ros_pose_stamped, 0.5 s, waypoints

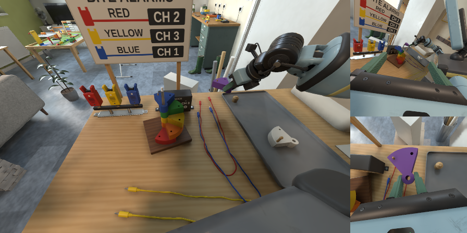R 581 -361 144, 56 8 -83, 13 -99 0, 29. L 318 323 328, 46 -88 -7, -85 -46 23, 110. Base. Head -15 46. Camera 219 -21 421, 67 -18 -72, -26 -97 0
right_pose: {position: {x: 0.5812, y: -0.3612, z: 0.1438}, orientation: {x: -0.954, y: -0.061, z: -0.294, w: 0.021}}
right_gripper: {position: 0.0287}
left_pose: {position: {x: 0.3181, y: 0.3232, z: 0.3284}, orientation: {x: 0.666, y: -0.303, z: 0.537, w: 0.420}}
left_gripper: {position: 0.1100}
base: {forward: 0.0000, left: 0.0000, turn_left: 0.000}
head: {pan: -0.264, tilt: 0.804}

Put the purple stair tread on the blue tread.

right_pose: {position: {x: 0.5975, y: -0.1790, z: 0.2180}, orientation: {x: -0.939, y: -0.177, z: -0.290, w: 0.056}}
right_gripper: {position: 0.0004}
left_pose: {position: {x: 0.3180, y: 0.3233, z: 0.3284}, orientation: {x: 0.666, y: -0.303, z: 0.537, w: 0.420}}
head: {pan: -0.267, tilt: 0.803}
